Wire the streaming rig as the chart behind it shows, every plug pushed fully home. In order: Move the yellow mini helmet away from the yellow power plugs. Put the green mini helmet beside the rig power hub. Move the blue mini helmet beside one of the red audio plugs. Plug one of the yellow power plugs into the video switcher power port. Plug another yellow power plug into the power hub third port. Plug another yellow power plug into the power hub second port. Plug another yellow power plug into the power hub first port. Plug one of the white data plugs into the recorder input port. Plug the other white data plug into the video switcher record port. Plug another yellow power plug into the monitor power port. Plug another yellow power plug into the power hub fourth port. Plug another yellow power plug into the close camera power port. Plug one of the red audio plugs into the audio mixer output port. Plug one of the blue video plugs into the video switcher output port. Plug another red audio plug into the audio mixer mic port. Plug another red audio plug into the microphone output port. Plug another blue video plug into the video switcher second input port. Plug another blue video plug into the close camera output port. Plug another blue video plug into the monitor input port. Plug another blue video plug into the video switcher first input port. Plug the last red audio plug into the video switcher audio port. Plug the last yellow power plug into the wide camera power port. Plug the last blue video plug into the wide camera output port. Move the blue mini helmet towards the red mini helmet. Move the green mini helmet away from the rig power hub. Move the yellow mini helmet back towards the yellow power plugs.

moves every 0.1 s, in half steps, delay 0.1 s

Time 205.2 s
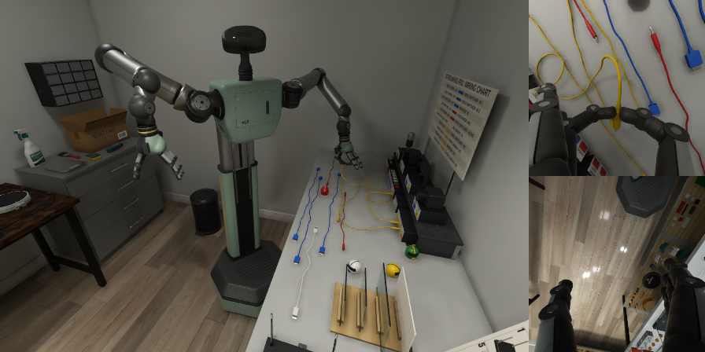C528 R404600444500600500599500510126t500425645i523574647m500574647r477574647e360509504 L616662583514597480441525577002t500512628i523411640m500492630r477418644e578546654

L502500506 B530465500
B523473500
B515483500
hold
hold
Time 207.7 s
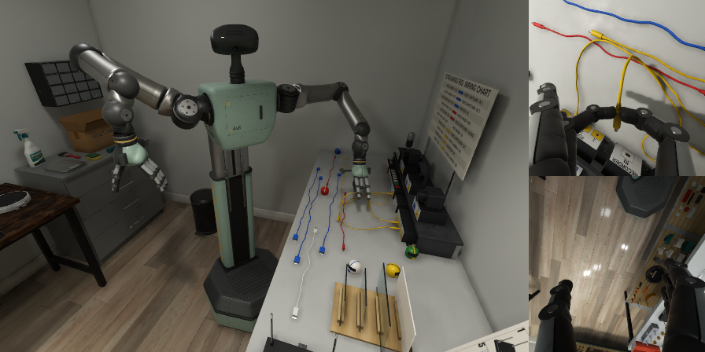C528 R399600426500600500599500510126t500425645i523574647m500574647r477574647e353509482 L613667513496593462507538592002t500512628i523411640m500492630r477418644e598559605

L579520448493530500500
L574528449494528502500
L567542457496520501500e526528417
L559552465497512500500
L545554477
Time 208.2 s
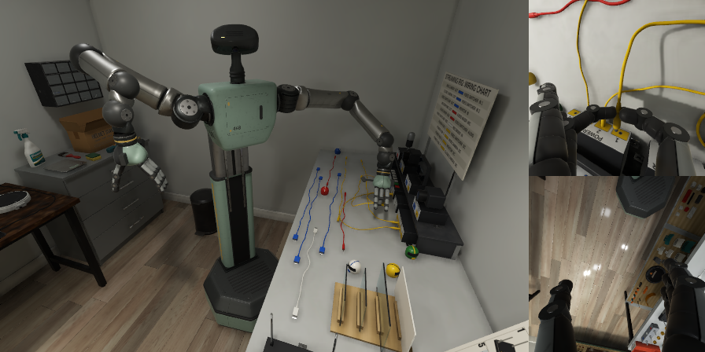C528 R399600426500600500599500510126t500425645i523574647m500574647r477574647e353509482 L633676499485590460529543586002t500512628i523411640m500492630r477418644e607567584

L529554492
L519542496
L515526497
L509512499
L501504502500500497500
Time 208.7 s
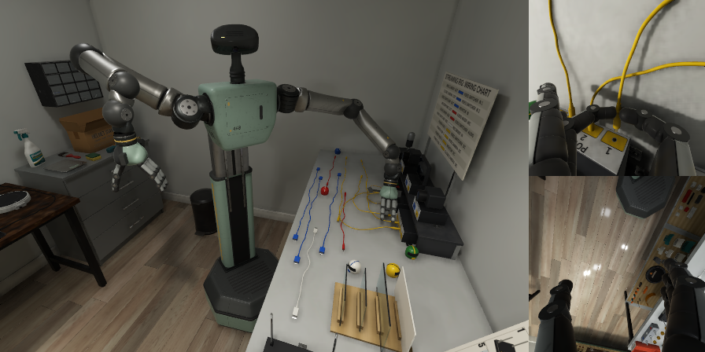C528 R398600426500600500599500510126t500425645i523574647m500574647r477574647e353509483 L641688496485590460530543585002t500512628i523411640m500492630r477418644e609575571

L498498501
hold
hold
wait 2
L497496500
hold
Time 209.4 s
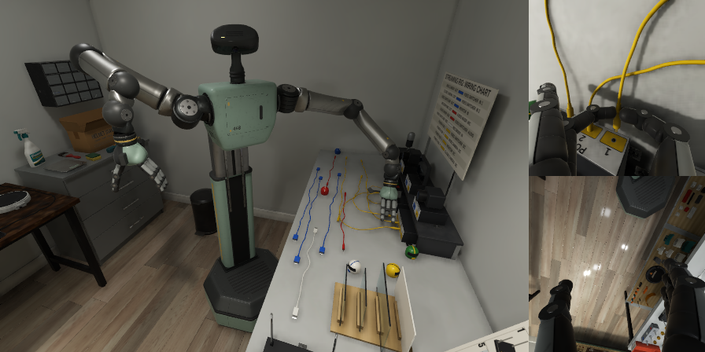C528 R398600426500600500599500510126t500425645i523574647m500574647r477574647e353509483 L641688496486591460530542585002t500512628i523411640m500492630r477418644e609575571

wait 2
Lt500481486i500491493m500532470r500487491
Lr500482488
Li500491493r500482487
Li500492493r500488490
Li500492493
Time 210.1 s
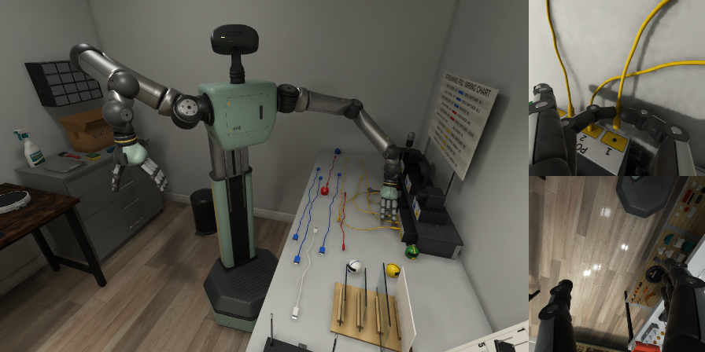C528 R398600426500600500599500510126t500425645i523574647m500574647r477574647e353509483 L640688496486591460530543585002t500512628i523406636m500492630r477402633e609575571

Li500492493
Li500492493r500495496
hold
hold
L509500496
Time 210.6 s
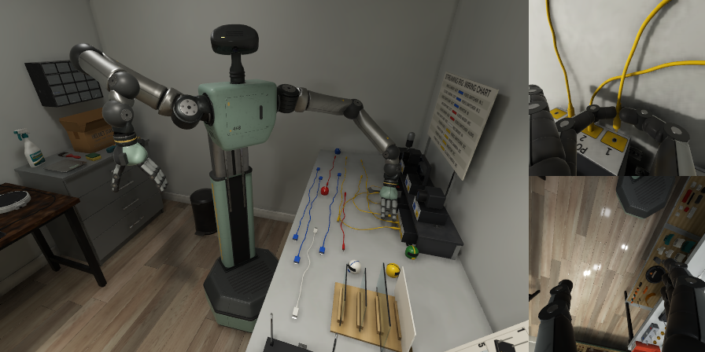C528 R398600426500600500599500510126t500425645i523574647m500574647r477574647e353509483 L640688496486591460530542585002t500512628i523398630m500492630r477398630e609575571

L520500490501500502500
L519498492
L511498495
L507498500
L504498499
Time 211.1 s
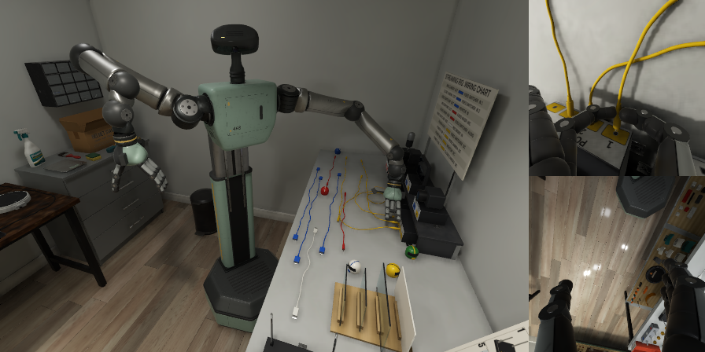C528 R399600426500600500599500510126t500425645i523574647m500574647r477574647e353509483 L644688494485591461530542586002t500512628i523397629m500492630r477396628e609576566

L504498499
L506498498
L509498499
L510498497
L513498498
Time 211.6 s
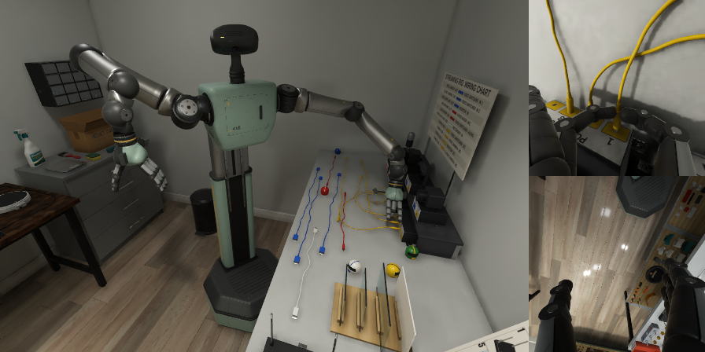C528 R398600426500600500599500510126t500425645i523574647m500574647r477574647e353509483 L646688494485591461530542586002t500512628i523397629m500492630r477396628e609577564

L516498496
L519498496
L522498496499498498500
L522498496
L520498498
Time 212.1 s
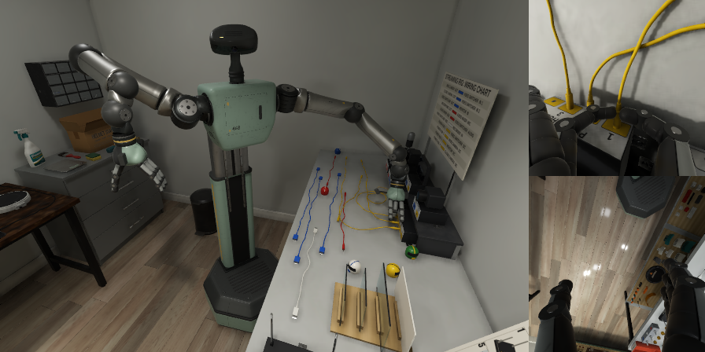C528 R398600426500600500599500510126t500425645i523574647m500574647r477574647e353509482 L647688493485591461530542586002t500512628i523397629m500492630r477396628e609578562

hold
hold
L516498498
L512498499
L509498499
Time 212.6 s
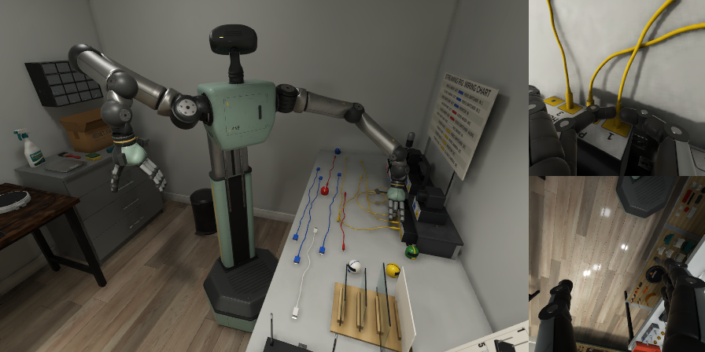C528 R398600426500600500599500510126t500425645i523574647m500574647r477574647e353509482 L647688493485591461530542586002t500512628i523397629m500492630r477396628e609578562

hold
hold
hold
L507498503t500490494i500500499m500519487
L505498504t500499500m500501500
L504500505t500501500
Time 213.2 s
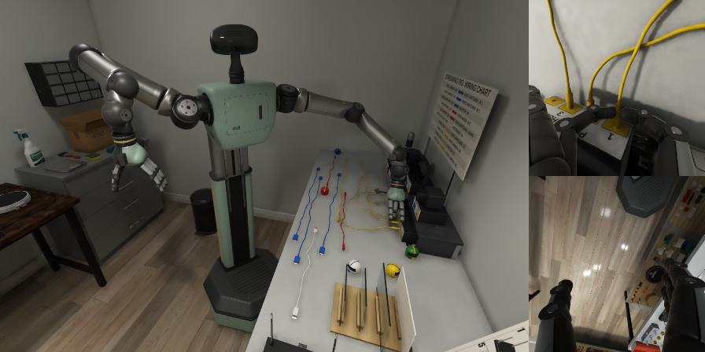C528 R398600426500600500599500510126t500425645i523574647m500574647r477574647e353509482 L647688493485591460530542586002t500512628i523397629m500492630r477396628e609577563

Li500498498m500501500
L502500503t500501499m500501499
L498494504t500501500m500501499
L492472506t500505500m500497499
L481448508t500510500m500490498r500501501
